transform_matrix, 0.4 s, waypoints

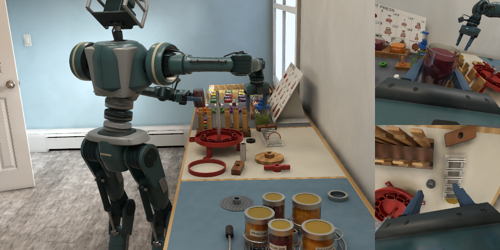R 420 -478 157, 4 4 -100, 68 -73 0, 72. L 501 -134 165, 25 -96 -9, -97 -25 0, 65. Base. Camera -1540 -1241 699, 83 48 -28, 49 -87 -5
right matrix: 0.728 0.684 0.042 0.420 0.683 -0.729 0.043 -0.478 0.060 -0.003 -0.998 0.157; gripper: 0.072
left matrix: 0.027 -0.967 0.252 0.501 -0.085 -0.253 -0.964 -0.134 0.996 0.005 -0.089 0.165; gripper: 0.065
base: 0.000 0.000 0.000

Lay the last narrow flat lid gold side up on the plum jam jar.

right matrix: 0.846 0.485 -0.223 0.373 0.469 -0.874 -0.126 -0.583 -0.256 0.002 -0.967 0.094
left matrix: 0.027 -0.967 0.252 0.501 -0.084 -0.253 -0.964 -0.134 0.996 0.005 -0.088 0.166; gripper: 0.055
